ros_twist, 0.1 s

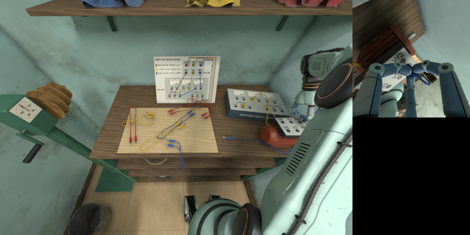R 363 -402 1078, -47 -28 -84, -74 -39 55, 7, tips 0 -9 129, 11 5 133, -12 5 133. Base. Camera 47 209 1521, 60 -1 -80, -1 -100 0

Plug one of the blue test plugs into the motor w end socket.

twist: {linear: {x: 0.000, y: 0.000, z: 0.000}, angular: {x: 0.00, y: 0.00, z: 0.00}}
gripper: {position: 0.000}
thumb: {thumb_x: 0.000, thumb_y: 0.000, thumb_z: 0.000}
index: {index_x: 0.000, index_y: 0.000, index_z: 0.000}
middle: {middle_x: 0.000, middle_y: 0.000, middle_z: 0.000}
cmd_vel: {linear: {x: 0.000, y: 0.000}, angular: {z: 0.00}}
